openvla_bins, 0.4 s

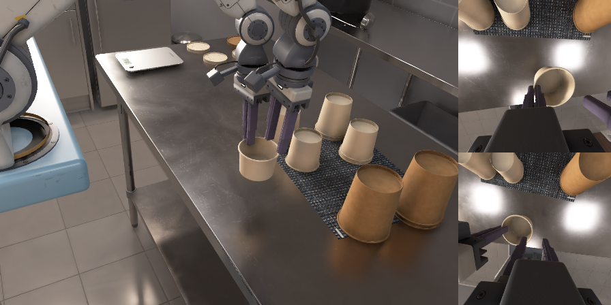R 92 -23 793, -11 75 65, 47 61 -64, 32. L 44 -32 895, -2 86 51, 48 46 -75, 2. Camera 638, 6 -81 -58

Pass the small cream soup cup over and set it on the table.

140 131 66 128 128 128 240 117 156 166 128 128 128 0
